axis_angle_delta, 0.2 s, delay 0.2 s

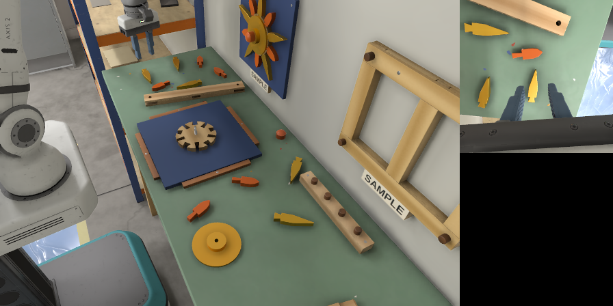R 461 256 116, -1 -1 -100, -99 -14 1, 35. Camera 192 -730 639, 36 61 -70, 86 -51 0

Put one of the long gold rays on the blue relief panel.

position: 0.3 4.4 -4.1; rotation: 0.02 -0.03 -1.00 11.8
